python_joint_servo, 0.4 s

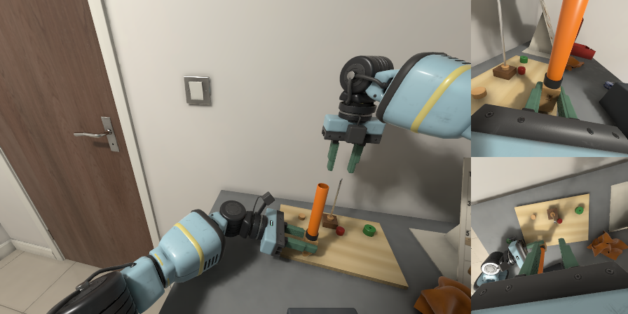R joints 140 26 -95 52 -78 103 -140, 649 -260 229, 0 0 -100, -23 -97 0, 36. L joints 94 -4 -66 43 133 -58 93, 575 -189 51, -19 -96 -19, -98 19 0, 28. Torso joints 354. Base. Camera 223 0 466, 90 0 -45, 0 -100 0
right.servo_j([2.437, 0.447, -1.666, 0.907, -1.361, 1.793, -2.437])
right.gripper.move(0.036)
left.servo_j([1.642, -0.071, -1.157, 0.755, 2.317, -1.018, 1.617])
left.gripper.move(0.028)
torso.move(0.354)
base.move(0.000, 0.000, 0.000)

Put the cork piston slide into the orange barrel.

right.servo_j([2.341, 0.431, -1.687, 0.774, -1.404, 1.708, -2.471])
left.servo_j([1.642, -0.070, -1.161, 0.753, 2.313, -1.021, 1.618])
left.gripper.move(0.000)
